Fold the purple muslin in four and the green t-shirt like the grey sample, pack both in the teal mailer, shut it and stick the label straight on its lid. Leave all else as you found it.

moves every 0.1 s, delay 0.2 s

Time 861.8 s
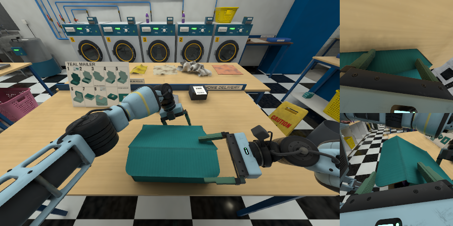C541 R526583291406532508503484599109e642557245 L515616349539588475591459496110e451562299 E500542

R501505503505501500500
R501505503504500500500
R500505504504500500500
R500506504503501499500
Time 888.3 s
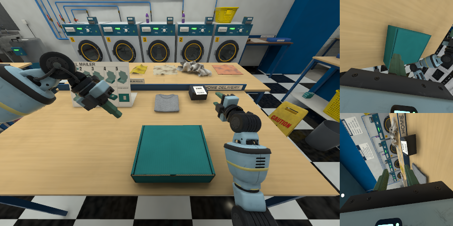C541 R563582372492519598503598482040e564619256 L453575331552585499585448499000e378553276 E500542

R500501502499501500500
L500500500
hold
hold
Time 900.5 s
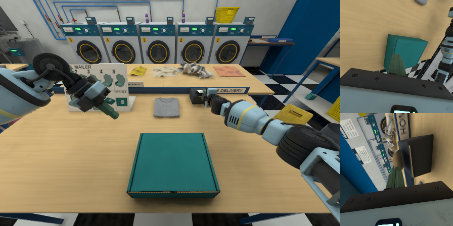C541 R560597413493521598502598479000e595569291 L451575329553585499585447499000e376553273 E500542

R500495497
R500495497
R500496497
R500495497
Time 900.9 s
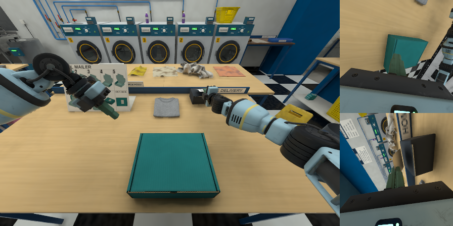C541 R560595412493521598502598479000e597568291 L451575329553585499585447499000e376553273 E500542

R500496497
R500496496
R500496496
R500495497
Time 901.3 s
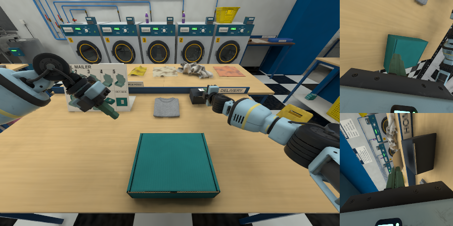C541 R560593410493521598502598479000e599567290 L451575329553585499585447499000e376553273 E500542

R500496497
R500496496
R500496495
R500496495
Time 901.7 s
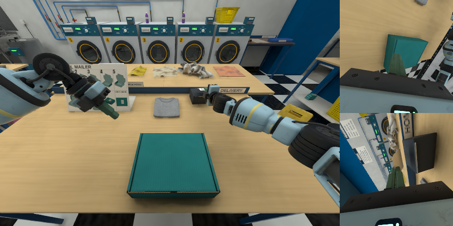C541 R560592408493521598502598479000e601566289 L451575329553585499585447499000e376553273 E500542

R500497495
R500497495
R500497495
R500498495
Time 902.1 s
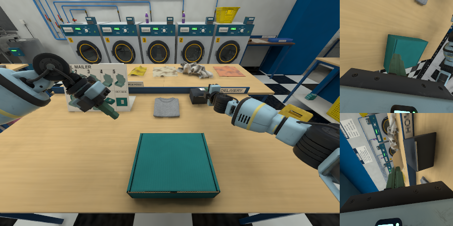C541 R560590406493521598502598479000e603565288 L451575329553585499585447499000e376553273 E500542

R500498495
R500498495
R500498495
R500498495
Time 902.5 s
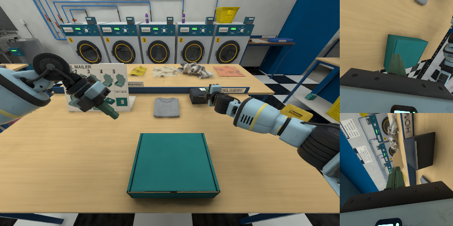C541 R560589404493521598502598479000e605565287 L451575329553585499585447499000e376553273 E500542

R500498495
R500498496
R500499497
hold
